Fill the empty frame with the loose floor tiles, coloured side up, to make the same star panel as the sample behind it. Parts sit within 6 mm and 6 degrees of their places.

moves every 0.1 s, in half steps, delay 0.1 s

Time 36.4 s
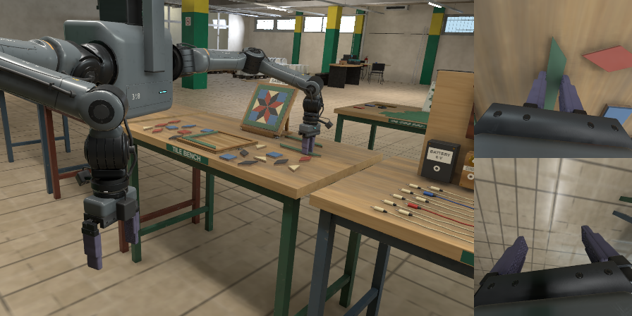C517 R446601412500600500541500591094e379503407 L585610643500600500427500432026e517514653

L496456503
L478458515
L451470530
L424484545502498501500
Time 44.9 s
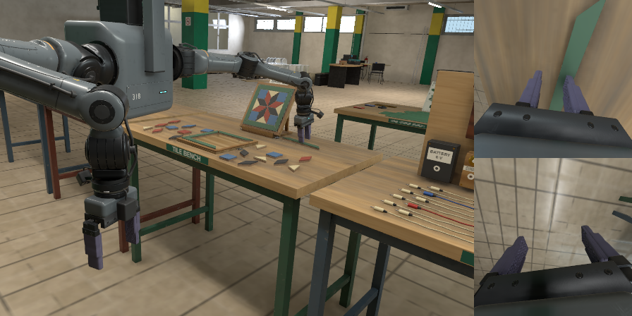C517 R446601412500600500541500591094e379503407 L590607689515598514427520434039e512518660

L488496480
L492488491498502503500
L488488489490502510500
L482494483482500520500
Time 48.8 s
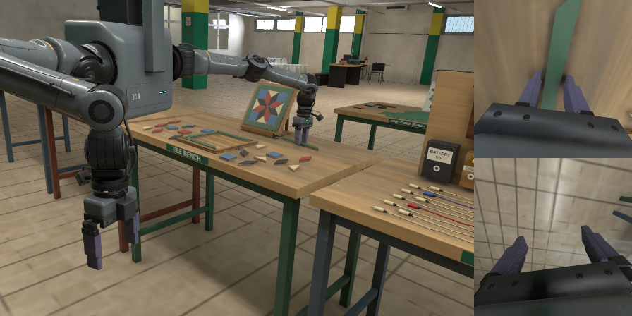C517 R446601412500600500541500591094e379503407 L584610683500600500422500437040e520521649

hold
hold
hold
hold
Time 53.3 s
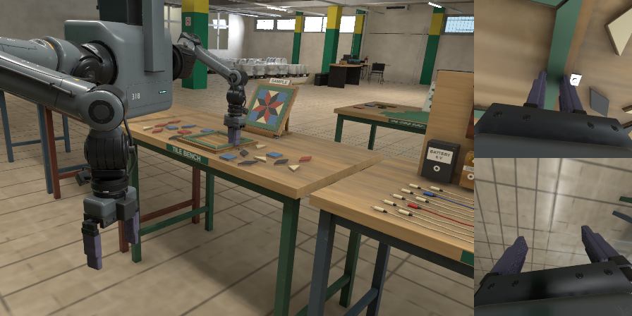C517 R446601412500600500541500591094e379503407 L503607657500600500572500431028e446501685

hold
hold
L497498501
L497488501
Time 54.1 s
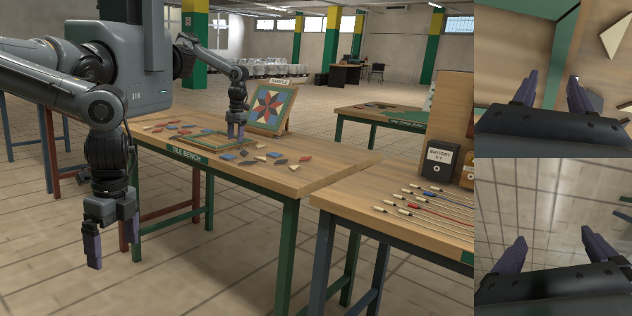C517 R446600412500600500541500591094e379503407 L505602662500600500572500431051e444501684

L539492593500504500500e516498500
L534498574500504500500e520502502
L523500549
L511502525
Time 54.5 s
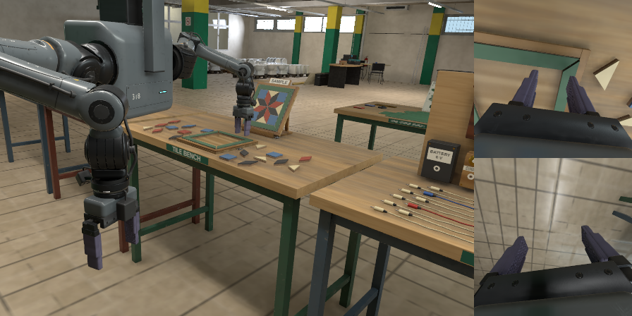C517 R446601412500600500541500591094e379503407 L513600679500600499570499428051e446500684

hold
hold
hold
hold
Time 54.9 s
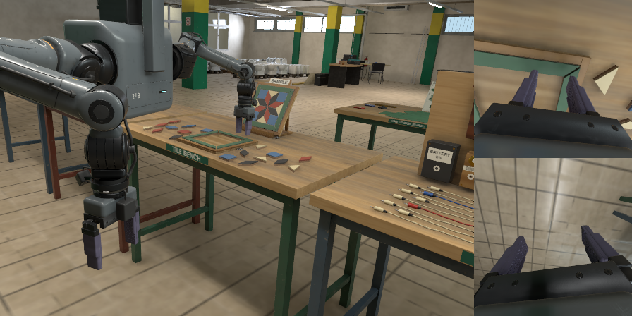C517 R446601412500600500541500591094e379503407 L514601681500600500570500428051e447500684

B501499506
B503497516
B506495528
B508493538
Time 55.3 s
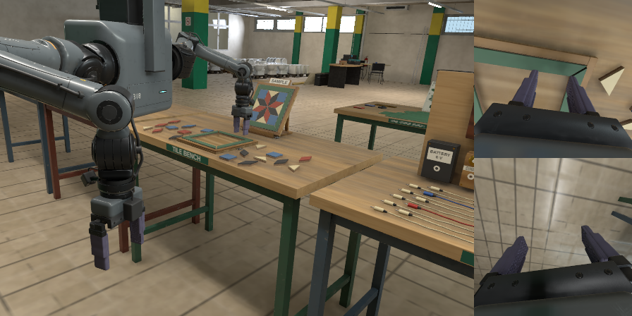C517 R451601412500600500538500593094e382503405 L510600683500600500572500431051e444500684

B510492548
B512490556
B514489564
B516488570
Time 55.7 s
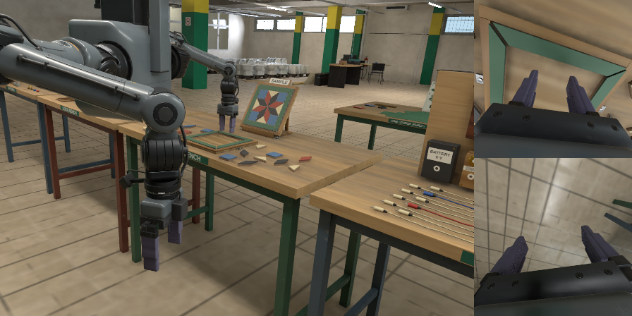C517 R474601414500600500523500597094e405503397 L491600691500600500582500443051e428500682

B517488574
B517487577
B517487577
B517487577
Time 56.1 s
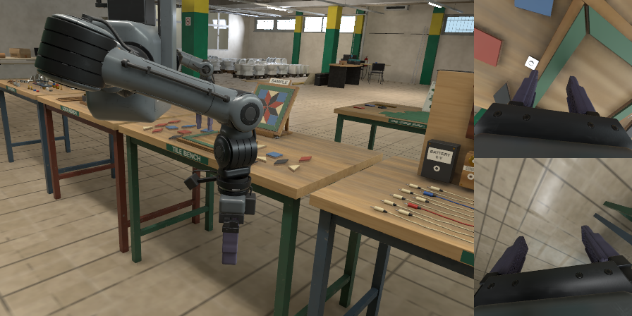C517 R509601423500600500500500600094e444503391 L461600696500600500593500463051e402500674

B516488574
B515488570
B514489564
B512490557
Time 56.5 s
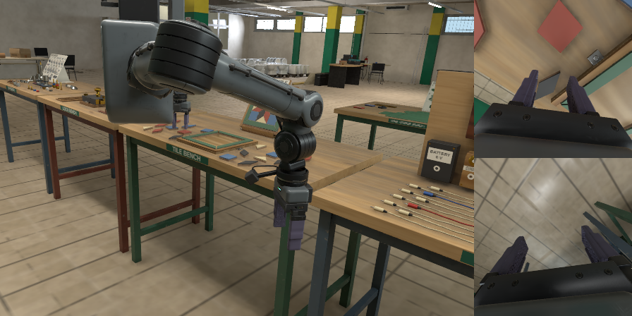C517 R539601439500600500478500598094e484503394 L432600695500600500599500484051e379500659

B510492548
B508493539
B504494528
B502496517
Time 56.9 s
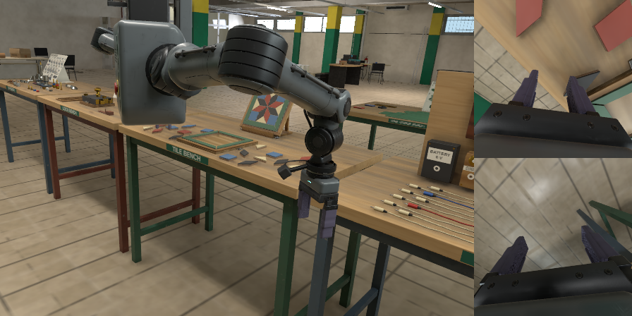C517 R556601452500600500465500594094e510503400 L414600691500600500600500498051e365500647

hold
hold
hold
hold
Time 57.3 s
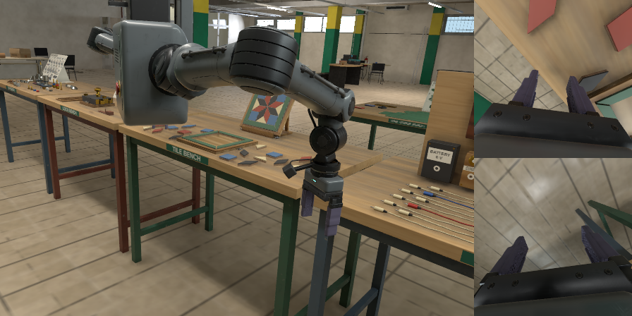C517 R557601453500600500463500593094e514503402 L412600690500600500600500500051e363500644

hold
hold
L499500506
L489506535500502500500
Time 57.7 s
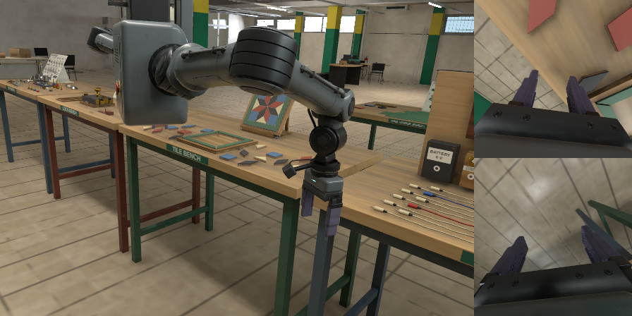C517 R557601453500600500463500593094e514503402 L411601690500600500600500500051e363500644

L478514568500504500500
L471514592500504500500
L469514600500504500500
L475514580502504501500e534518533
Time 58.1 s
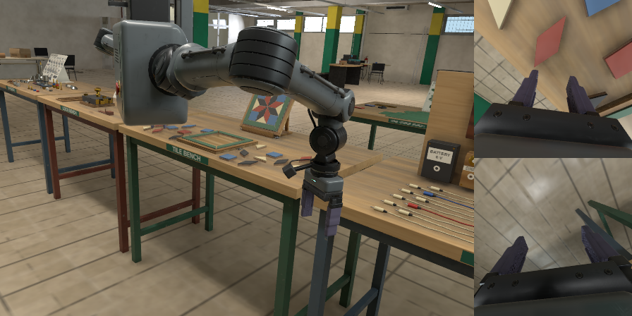C517 R557601453500600500463500593094e514503402 L406603705500600499600500498051e368501649

L484514553
L492508526
L498504508
L499500502
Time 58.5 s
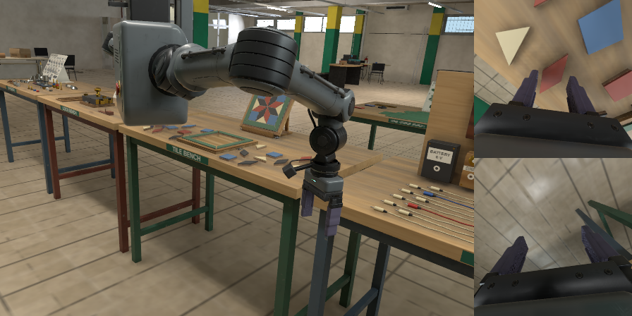C517 R557601453500600500463500593094e514503402 L403605715500600500600500496051e374504655

hold
L498500499
L498508499
L498516499500502500500
L499518497
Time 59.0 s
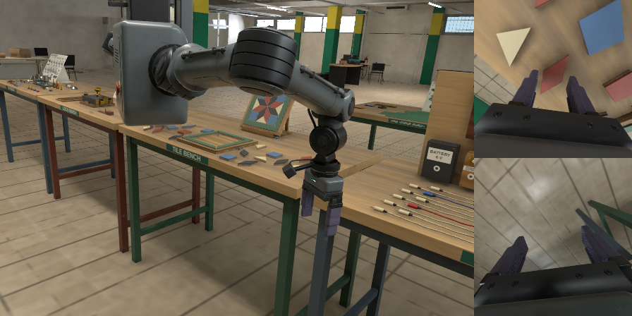C517 R557601453500600500463500593094e514503402 L403606715500600500600500496051e374505655

L501514498
L500508500
hold
hold
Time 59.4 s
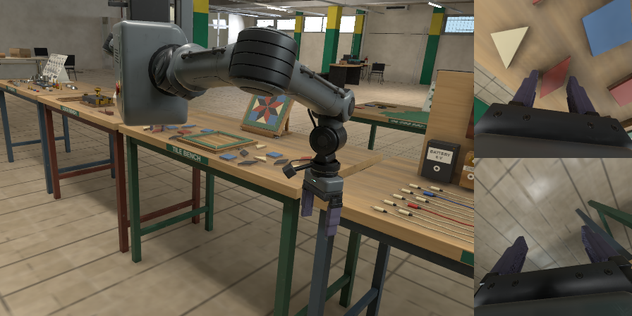C517 R557601453500600500463500593094e514503402 L403609715500600500600500495051e375505656

hold
L502500501500500500460
L500500500500500500460
L500500500500500500460
L500500500500500500460
L500500500500500500463
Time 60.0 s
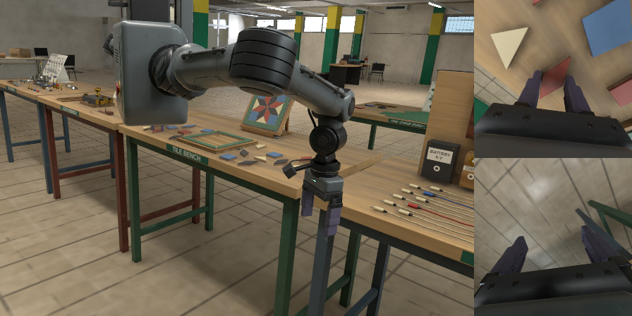C517 R557601453500600500463500593094e514503402 L403609715500600500600500495036e375505656

hold
L500488500
L500466500
L512456491
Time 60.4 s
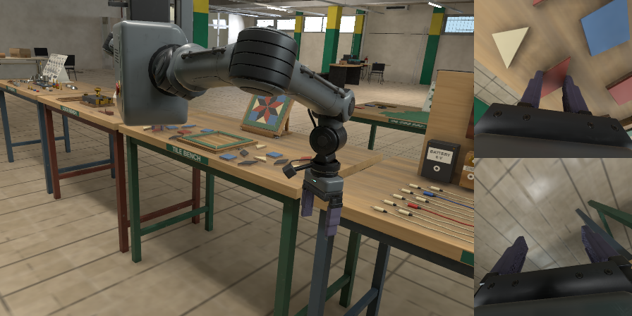C517 R557601453500600500463500593094e514503402 L403607715500600500600500495036e374505656

L534464476
L564478456500498500500e493506496
L589492440
L603498432498498499500e515498511
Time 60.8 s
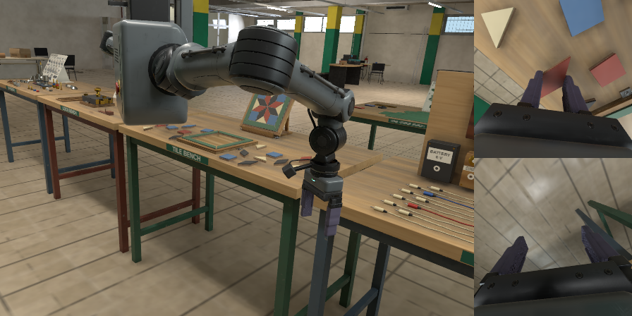C517 R557601453500600500463500593094e514503402 L413600708500600501600500496036e372503654

L605500428498496499500e522498517
L602500429
L604500430
L604502430500498500500
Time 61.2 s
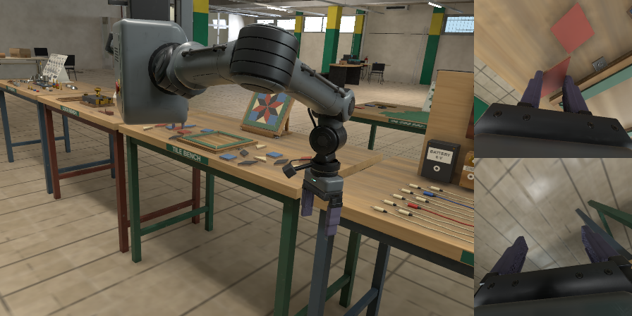C517 R557601453500600500463500593094e515502402 L436600693500600500600500498036e376504657

L605500428500496500500
L605500428
L604500430497498501500
L596500435497498501500
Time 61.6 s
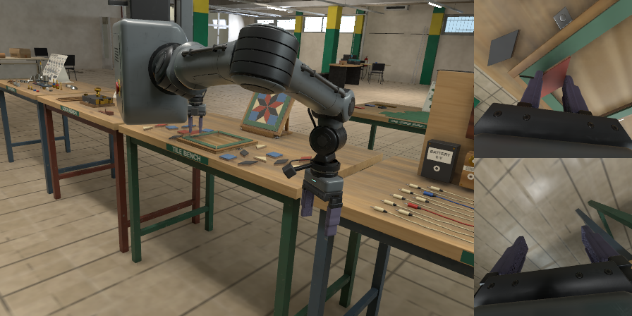C517 R557601453500600500463500593094e515502402 L459600677500600501600500500036e388510665

L585502442500498500500
L565506454
L545512468
L527510481
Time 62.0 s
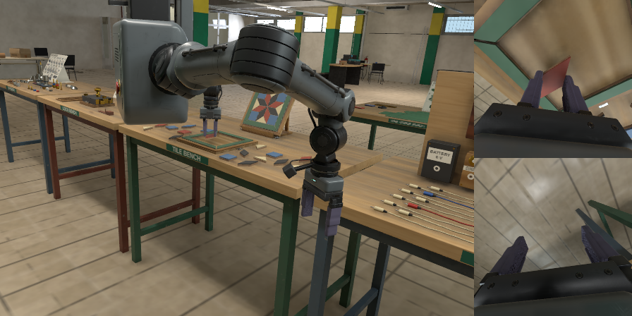C517 R558601453500600500463500593094e515502402 L476601665500600500600500501036e405517671

L511506492
hold
L499500502500498500500
hold
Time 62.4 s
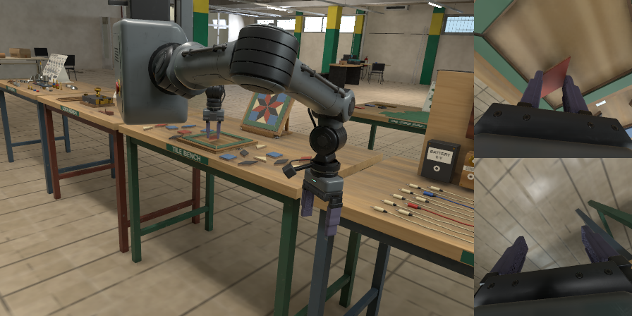C517 R557601453500600500463500593094e514502402 L478603664500600500600500501036e409519671

hold
L500504500
L500508500
L500512500
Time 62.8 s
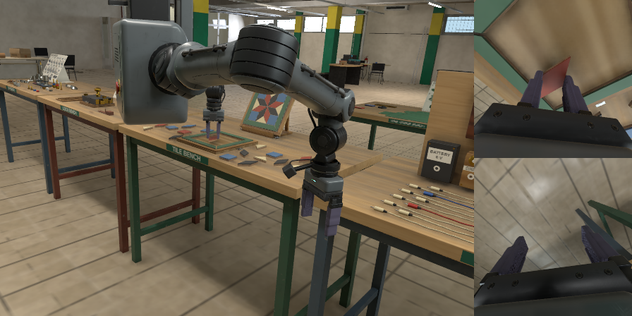C517 R557601453500600500463500593094e514502402 L478603664500600500600500502036e409519671

L500516500
L500516500
L500512500
L500506500
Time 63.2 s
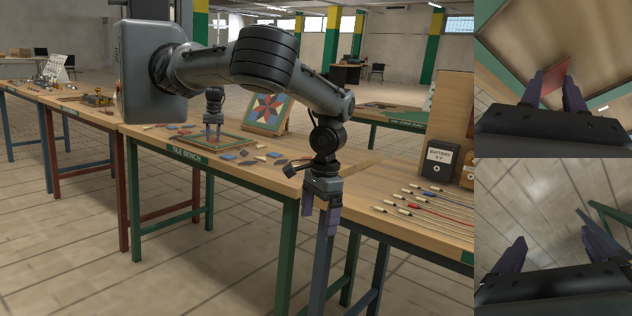C517 R557601453500600500463500593094e514502402 L478606664500600500600500502036e409520672

hold
hold
L500500500500500500531
hold
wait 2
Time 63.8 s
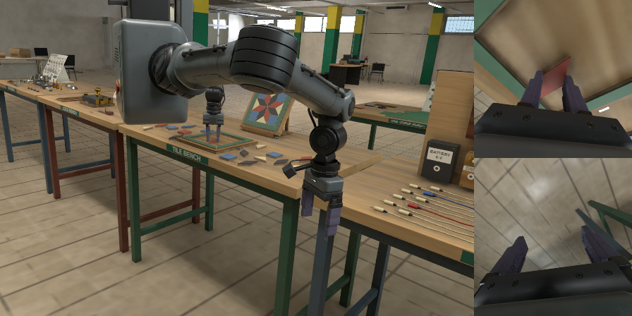C517 R557601453500600500463500593094e514502402 L478607664500600500600500502038e409520672

hold
hold
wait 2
L500494500
L500484500
